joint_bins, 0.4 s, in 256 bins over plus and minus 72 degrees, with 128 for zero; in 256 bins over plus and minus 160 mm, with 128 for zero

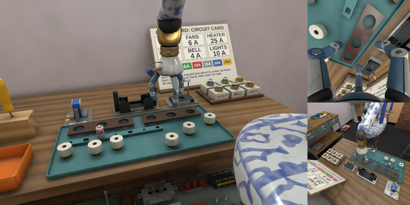R joints -51 49 -41 98 41 50 -9, 511 181 79, -1 0 -100, 100 1 -1, 86, tips 0 -51 146, 44 26 147, -44 25 146. Torso joints 580. Base. Camera -110 384 371, 88 -21 -43, -24 -97 -4

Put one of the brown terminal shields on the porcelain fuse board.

128 128 129 128 129 127 128 155 128 128 128 128 128 128 128 128 128 128 128 128 128
